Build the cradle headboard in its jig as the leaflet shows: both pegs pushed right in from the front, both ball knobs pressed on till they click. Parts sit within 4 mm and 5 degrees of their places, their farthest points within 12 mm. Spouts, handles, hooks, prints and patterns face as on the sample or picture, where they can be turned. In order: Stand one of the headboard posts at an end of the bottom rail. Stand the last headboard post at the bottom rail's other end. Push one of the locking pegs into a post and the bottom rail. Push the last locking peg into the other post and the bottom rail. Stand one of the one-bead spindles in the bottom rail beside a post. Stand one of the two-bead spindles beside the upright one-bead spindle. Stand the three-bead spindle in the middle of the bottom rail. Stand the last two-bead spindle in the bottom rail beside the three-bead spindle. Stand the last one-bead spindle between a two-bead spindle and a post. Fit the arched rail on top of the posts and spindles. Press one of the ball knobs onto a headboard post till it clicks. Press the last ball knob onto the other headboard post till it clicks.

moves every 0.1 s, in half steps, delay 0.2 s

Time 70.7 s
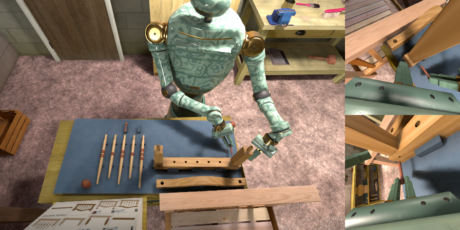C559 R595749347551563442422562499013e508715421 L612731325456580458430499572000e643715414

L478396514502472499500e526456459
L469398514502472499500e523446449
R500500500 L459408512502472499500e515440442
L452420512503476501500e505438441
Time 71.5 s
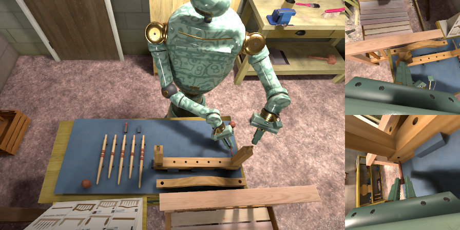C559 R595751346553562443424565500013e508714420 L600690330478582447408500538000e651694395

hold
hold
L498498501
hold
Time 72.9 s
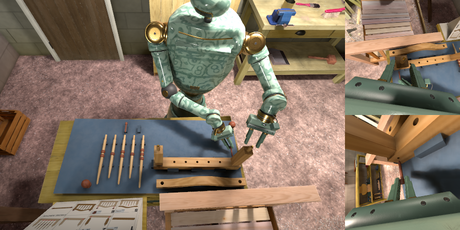C559 R595751345554563444424565500013e508714419 L597691327479582446407500536040e648694393

L493516483500500500500
L495508491e484510499
L498502496
hold
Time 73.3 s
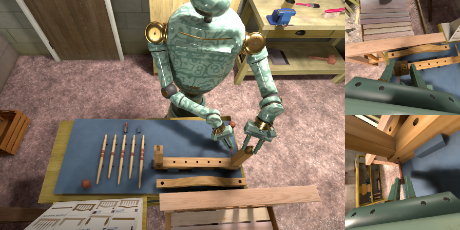C559 R595751345554563444424565500013e508714419 L595696322479582447407500536040e642698392

hold
L500500500500500500460
hold
hold
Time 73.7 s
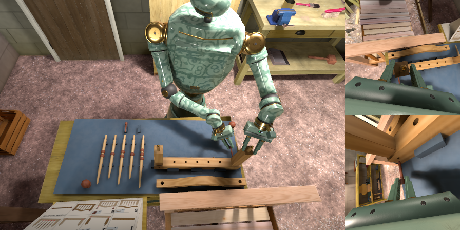C559 R595751345554563444424565500013e508714419 L595696322479582446407500536034e642698393

hold
L498502501
L498506501
L498510501
L500518500
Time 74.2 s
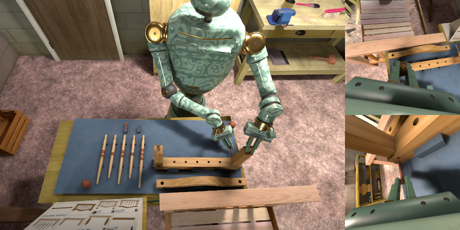C559 R595751345554563444424565500013e508714419 L595696322480582446407500536015e642698392

L500524500
L499530498
L499534498
L498536496
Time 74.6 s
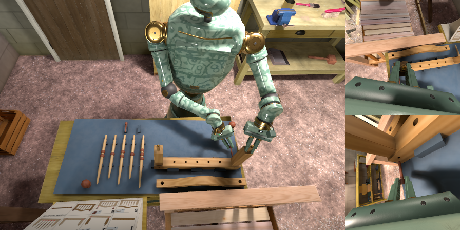C559 R595750346554563444424565500013e508713419 L595696322480581446407500535015e642699393

L498536496
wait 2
R503502494
R502502490499500498500
R502502487
R502502486
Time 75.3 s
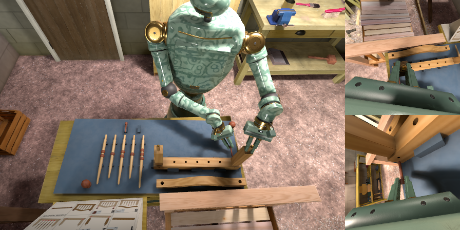C559 R595751345554563444424565500013e508713419 L595696322480581445406500535015e642699393

R501502481
R501502477
R500502482
hold
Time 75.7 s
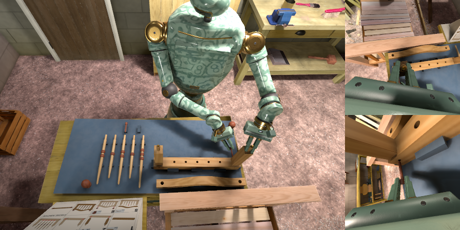C559 R595751343554562444425566500013e509712418 L595696322480581445406500535015e642699393

hold
R501502479
R501502468
R501502472
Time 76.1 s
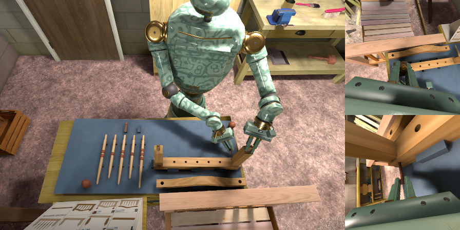C559 R595751341554562444425566500013e509711416 L595696323480581445406500535015e642699393

hold
hold
hold
R501502481 L498534496
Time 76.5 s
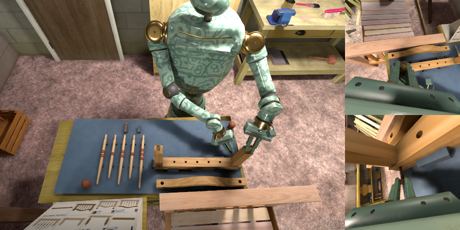C559 R595751338554562444425566500013e510709414 L595696323480581445406500535015e642699393

R500502470 L498532496
R502502465
R503502467
R502502470 L498530496
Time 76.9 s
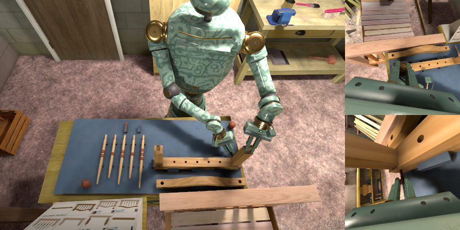C559 R595750336555562444425566500013e511708413 L595696323480581445406500535015e642699393

R501504468
R503504467
R502504470
R501504481 L496518497
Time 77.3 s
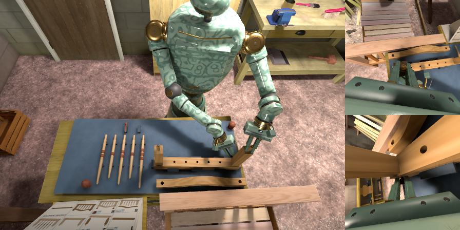C559 R595750331554562444425566500013e513704410 L595696322480580444406501535015e642699393

R503504496 L497508499
R503504501 L498504501
R503502501500498500500
hold
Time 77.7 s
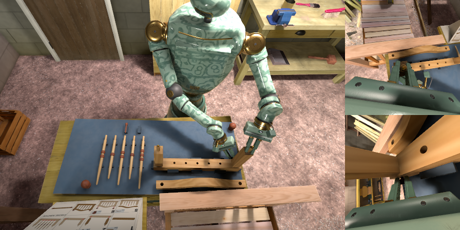C559 R595750329554562443425566500013e514703410 L595696321480580444407501536015e642699394

hold
R502502487500500500500 L498520505
R503502476e517468480 L498536505
R503504467e521460475 L499538503
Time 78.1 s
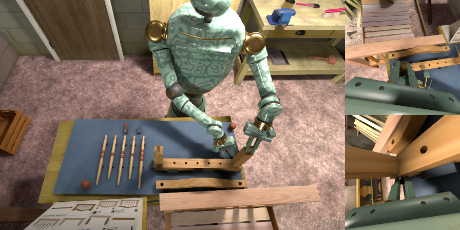C559 R595750329554562444425566500013e514703410 L595696321480580443407501536015e642699393

R502504456e526462480 L498540496
R502504456498504501500e526468484
R503506492500500500500 L504506491500500500500 B500500500
hold
